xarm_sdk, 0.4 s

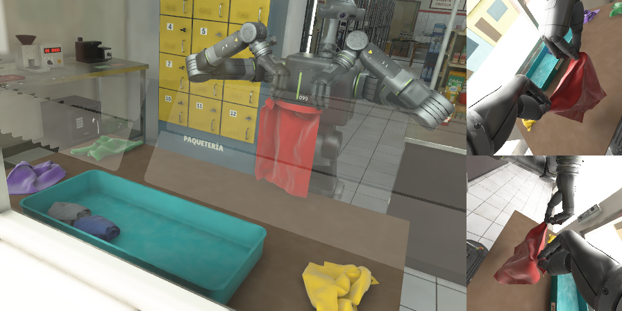R 354 -57 1183, 0 3 -100, 17 98 3, 0, tips 14 39 125, 22 50 125, 2 49 125, -13 47 121, -28 48 109. L 353 85 1178, 1 -1 -100, -87 50 -1, 0, tips 15 -41 124, 21 -47 124, 4 -49 125, -12 -47 122, -28 -50 110. Base. Camera 1541 368 1463, -84 -40 -38, -46 88 9
right.set_servo_cartesian([353.7, -56.9, 1182.6, 178.3, 0.0, 170.1])
right.set_gripper_position(0)
right.move_thumb(13.6, 39.4, 124.7)
right.move_index(21.9, 49.7, 125.5)
right.move_middle(1.7, 49.0, 125.5)
right.move_ring(-12.9, 47.3, 121.4)
right.move_little(-28.0, 48.4, 109.5)
left.set_servo_cartesian([353.4, 85.0, 1178.2, -179.2, -0.3, -120.1])
left.set_gripper_position(0)
left.move_thumb(14.7, -40.8, 123.8)
left.move_index(21.0, -46.8, 124.5)
left.move_middle(3.7, -49.5, 125.4)
left.move_ring(-12.4, -46.7, 121.6)
left.move_little(-28.1, -49.5, 109.6)
base.move(0.0, 0.0, 0.0)

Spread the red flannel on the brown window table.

right.set_servo_cartesian([354.7, -55.8, 1182.4, 178.2, 0.0, 170.1])
right.move_thumb(20.0, 77.0, 104.5)
right.move_index(18.2, 27.8, 114.1)
right.move_middle(5.2, 38.2, 119.8)
right.move_ring(-12.9, 47.2, 121.4)
right.move_little(-27.9, 48.4, 109.5)
left.set_servo_cartesian([354.3, 86.0, 1177.9, -179.2, -0.3, -120.2])
left.set_gripper_position(2)
left.move_thumb(20.2, -75.1, 105.3)
left.move_index(18.5, -27.9, 114.2)
left.move_middle(4.9, -38.8, 120.0)
left.move_ring(-12.4, -47.4, 121.6)
left.move_little(-28.0, -49.5, 109.6)
base.move(-2.3, -1.8, 0.0)
